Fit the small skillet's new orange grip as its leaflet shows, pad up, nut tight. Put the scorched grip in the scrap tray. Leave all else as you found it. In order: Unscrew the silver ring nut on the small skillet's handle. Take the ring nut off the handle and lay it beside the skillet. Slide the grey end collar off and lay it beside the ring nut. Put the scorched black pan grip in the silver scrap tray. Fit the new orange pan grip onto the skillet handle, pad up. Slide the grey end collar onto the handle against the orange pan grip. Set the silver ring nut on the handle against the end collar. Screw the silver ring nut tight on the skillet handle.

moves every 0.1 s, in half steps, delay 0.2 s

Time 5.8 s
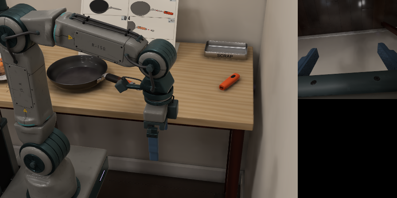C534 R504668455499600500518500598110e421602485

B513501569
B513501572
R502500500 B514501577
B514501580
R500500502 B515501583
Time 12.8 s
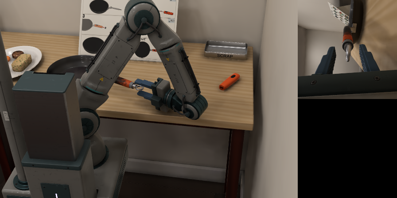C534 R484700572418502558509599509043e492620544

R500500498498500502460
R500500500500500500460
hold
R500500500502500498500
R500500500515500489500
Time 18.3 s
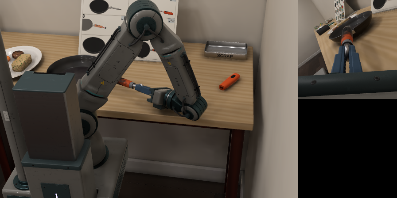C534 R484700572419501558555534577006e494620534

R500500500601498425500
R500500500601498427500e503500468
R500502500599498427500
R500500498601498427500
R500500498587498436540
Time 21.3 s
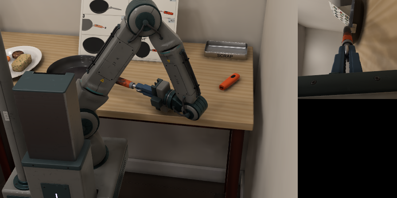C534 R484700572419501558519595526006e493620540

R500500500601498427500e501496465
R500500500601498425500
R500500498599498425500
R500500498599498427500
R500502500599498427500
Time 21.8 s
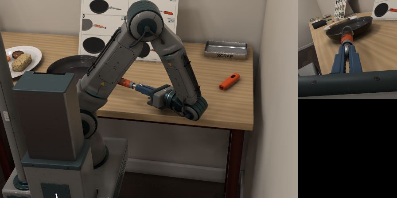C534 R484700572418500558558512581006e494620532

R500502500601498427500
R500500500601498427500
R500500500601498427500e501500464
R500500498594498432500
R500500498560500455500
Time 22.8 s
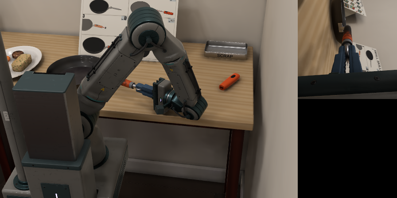C534 R484700572418501558500400501006e495621520

hold
hold
hold
hold
hold
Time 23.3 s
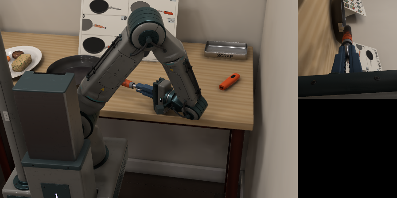C534 R484700572418501558500400501006e495621521

hold
hold
hold
hold
hold
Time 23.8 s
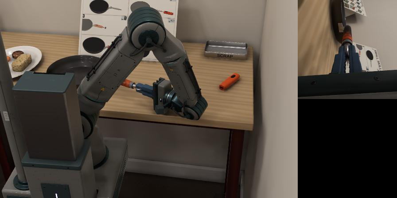C534 R484700572418501558500400502006e495621521

R500500500460500526540
R500500500417502556540
R500500500398502569540
R500500500397502571518
R500500500397502571500
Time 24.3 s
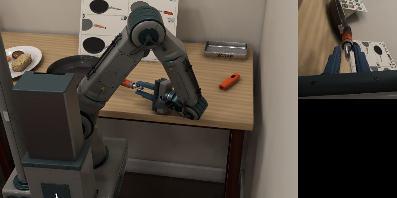C534 R484700572418501558519406529039e495620523

R500500500399502571500
R500500500399502571500
R500500500397502573500
R500500500397502573500e497500522
R498500500397502571500
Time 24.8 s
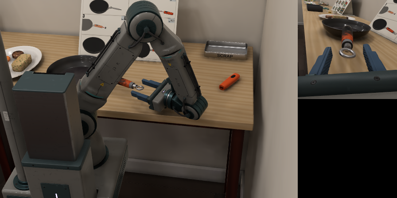C534 R484700572418502558557490581057e494620531

R500500500399502571500
R500500502397502571500
R500500500397502571500
R500498500405502566460
R500500500440502543460
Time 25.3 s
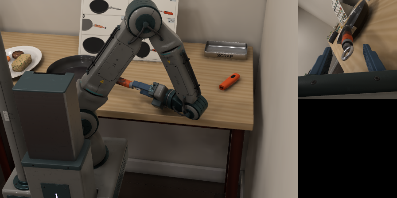C534 R484700572418502557531585542057e493620539

R500500500476502517460
R500500500495500503482
hold
hold
R498500498508500493500
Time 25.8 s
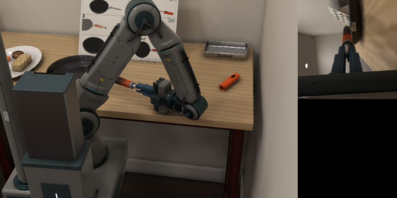C534 R484700572418501558500600498006e492621543

R498500498541500470500
R500500500577498444500
R500500500596498430500
R500500500601498427500e503496466
R500500500601496427500
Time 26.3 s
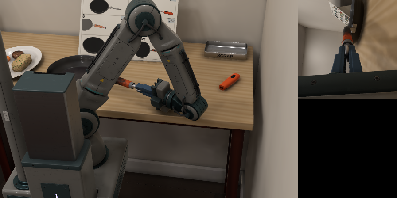C534 R484700572419501558520595526006e493620540

R500500500599496427500
R500500500599498427500
R500500498601498425500
R500502498601498425500
R500502500601498427500e501498465
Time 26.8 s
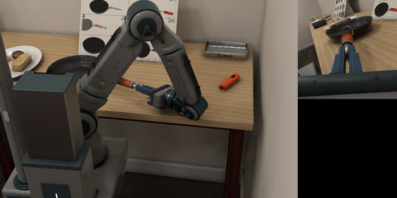C534 R484700572418500558557512581006e494620533

R500500500599498427500
R500500500601500427500
R500502500601498427500
R500500500587498436540
R500500500520500484540
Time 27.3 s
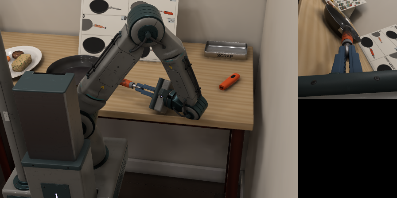C534 R484700572418501558531416544006e495620525

R500500500446502536531
R500500500405502564500
R500500500397502571500
R500500500399502573500e499500524
R500500500399502573500
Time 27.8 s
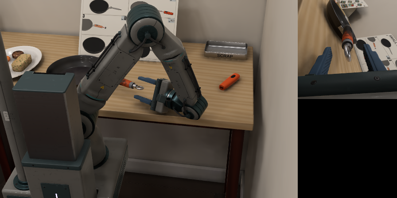C534 R484700572418502558530416545058e494620525

R500500500397502571500
R500500500397502571500
R500500500397502571500
R500500500397502573500
R500498502397502571500
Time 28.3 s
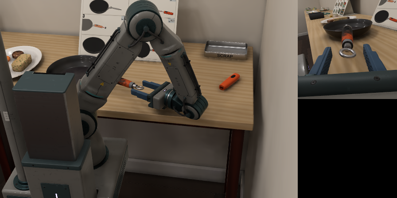C534 R484700572418502558557512581058e493620533

R500500500399504571500
R500500500399504571500e499502522
R500500500404502568460
R500500500438500542460
R500500500476500516463
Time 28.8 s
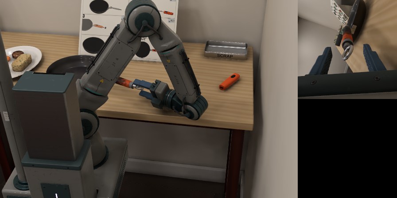C534 R484700572419502558520595525058e492620540

hold
R500498500500500500500
R500500500
R500500500507500495500
R498500500541500470500
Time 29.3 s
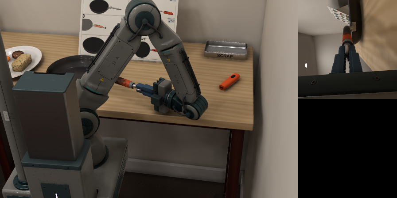C534 R484700572418501558500600498006e492620542

R498500500577498444500
R500500500596498430500
R500500500601498427500
R500500500601498427500
R500500498599498427500e501496465
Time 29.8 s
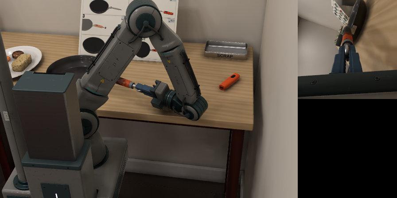C534 R484700572419501558531585542006e493620539

R500500500599498425500
R500500498601498425500
R500502500601498425500
R500502500599498427500
R500500500599498427500
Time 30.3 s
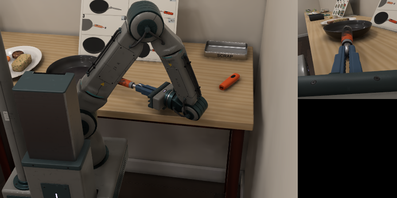C534 R484700572418500558557489581006e494620531

R500500500601498427500e499500465
R500500500601500427500
R500500498594500432500
R500500500560498455500
R502500500
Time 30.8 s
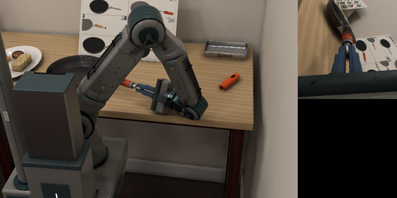C534 R484700572418501558519406528006e495621523

R500500500503500495500
hold
hold
hold
hold
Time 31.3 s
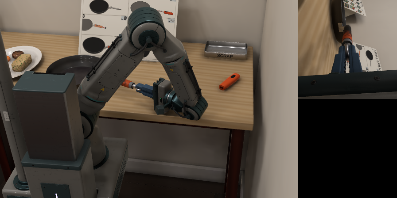C534 R484700572418501558500400501006e495621521

hold
hold
hold
hold
hold
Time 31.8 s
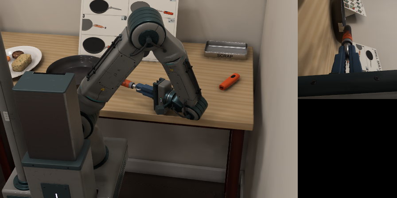C534 R484700572418501558500400501006e495621521

R500500500491500504540
R500500500457500528540
R500500500422502553540
R500500500402502568513
R500500500397502571500
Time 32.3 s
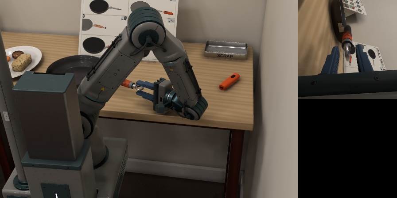C534 R484700572418501558508401513044e495621522

R500500500397502571500
R498500502399502571500
R498500502399502571500
R500500502397502573500e499500522
R500500500397502571500
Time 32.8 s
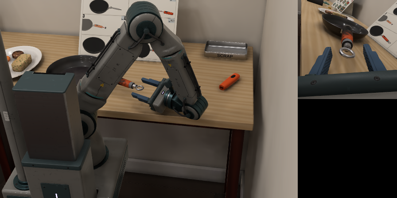C534 R484700572418502558554468578057e494620530

R500500500399502571500
R498500502399502571500
R498500502397502573500
R498500500397502571500
R500500500405502566460
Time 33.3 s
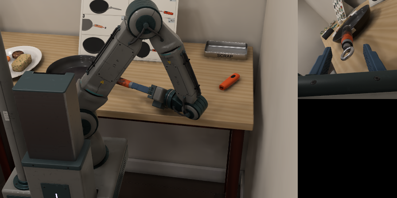C534 R484700572418502557541571557057e493620537

R500500500438502542460
R500498500476500517460
R500498500497500504482
hold
R500500500500500498500
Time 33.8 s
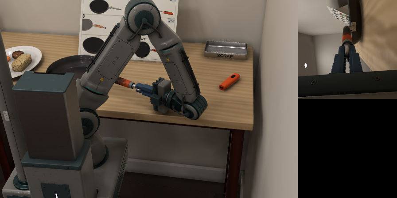C534 R484700572418501558500600498006e492620543

R500500500506500493500
R500500500541500470500
R500500500577500444500
R500500500596498430500e501494464
R500500500601498427500
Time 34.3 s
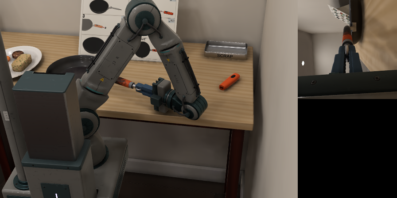C534 R484700572418501558508599510006e493620542

R500500498601498427500
R500500500601498427500
R500500500601498427500
R500500500599498427500
R500500498599498427500
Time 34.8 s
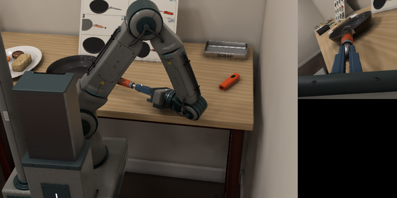C534 R484700572418500558555534577006e494620534

R500502498601498425500
R500502500601498425500e501500465
R500500500601498427500
R500500500601500427500
R500500500587500436540
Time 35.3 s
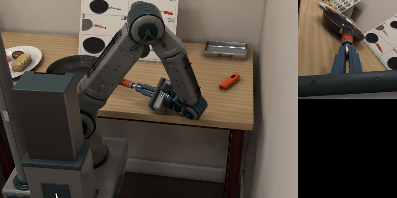C534 R484700572418501557540430558006e495620527

R500500500520500484540
R500500500446500536540
R500500500405502564500
R500500500397502571500
R500500500397502573500
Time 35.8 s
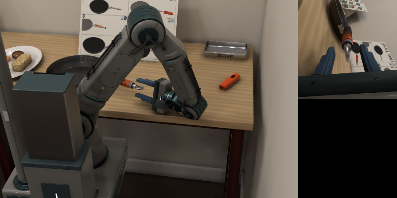C534 R484700572418501558519406528046e495620524

R500500500397502573500
R500500500397502571500e496498522
R500500500397502571500
R500500500397502571500
R500500502397504571500
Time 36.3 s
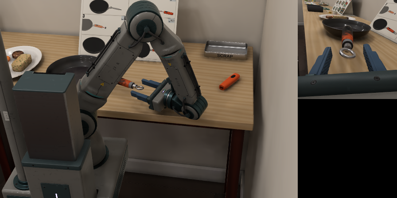C534 R484700572418502557557490582058e494620531

R500498502399504571500
R500500500399502571500
R500500500397502573500
R500500500404502568460
R498500500440502543460
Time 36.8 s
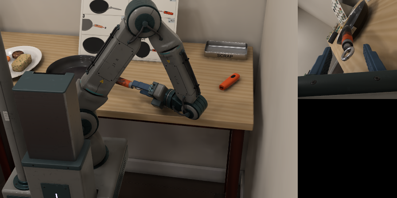C534 R484700572418502558531585542058e493620539

R500500500476500516460
R500500500495500503479
R500500500500500500500
hold
R500500500508500493500
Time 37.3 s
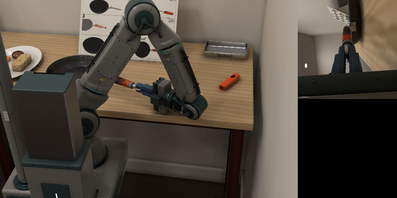C534 R484700572418501558500600498006e492620543

R500500500541498470500
R500500500577498444500e502494470
R500500500596498430500
R500500498601498427500
R500500498601498427500
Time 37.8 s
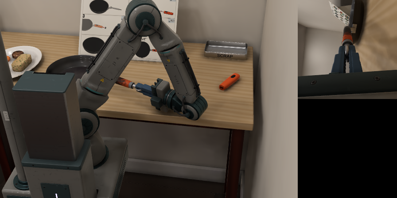C534 R484700572418501558519595526006e493620540

R500500498599498427500
R500502500599498427500
R500502500599498425500
R500502500601498425500
R500502500601498425500e501498465
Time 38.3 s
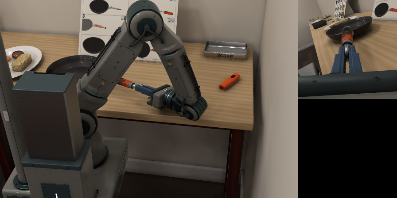C534 R484700572418500558557512581006e494620533

R500502500599498427500
R500502500599500427500
R500502500601500427500
R500500500594500432500
R502500500560500455500
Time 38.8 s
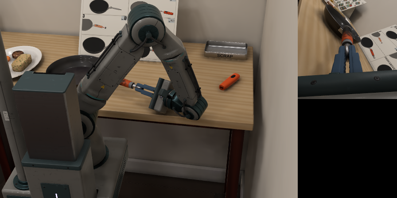C534 R484700572418500557531416545006e495620525

R502500500523500480500
R500500500503500495500
R500500500
hold
hold
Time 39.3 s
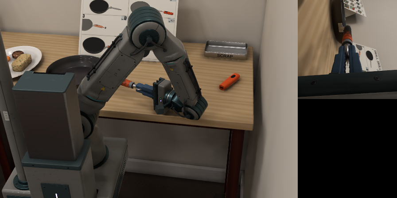C534 R484700572418501558500400501006e495621521

hold
hold
hold
hold
R500500500458502526540
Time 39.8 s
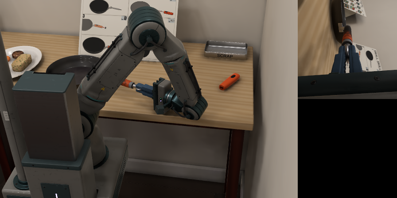C534 R484700572418501558500400501006e495621521

R500500500417502556540
R500500500398502569531
R500500500397502571500
R500500500397502571500e495498523
R500500502399502573500
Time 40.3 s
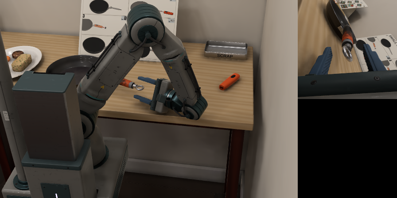C534 R484700572418502558530416545058e494620526

R500500500399502571500
R498500502397502571500
R498500502397502571500
R500500500397504573500
R500500500397504573500
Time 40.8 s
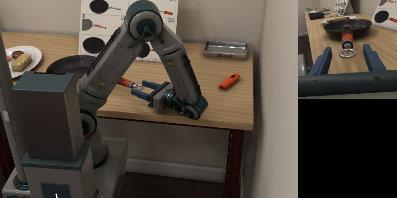C534 R484700572418502557557512581058e493620533

R500500500399502571500
R500500502399502571500e497502524
R500500502405502566460
R500500500438500542460
R500500500476500517460
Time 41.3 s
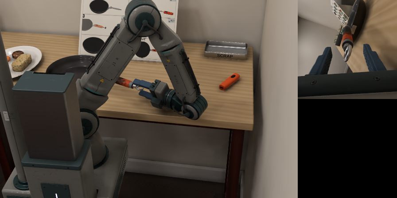C534 R484700572418502558520595525058e492620540

R500498500497500504482
hold
R500500500
R500500500505500495500
R500500500536500473500
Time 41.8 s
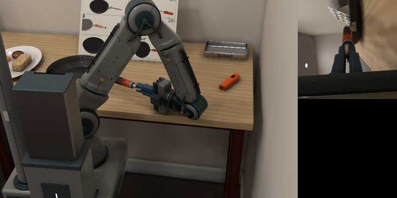C534 R484700572418501558500600498006e492620542

R500500500572498448500
R500500500591498435500
R498500500594498432500
R498500498594498432500
R500500498592498431500
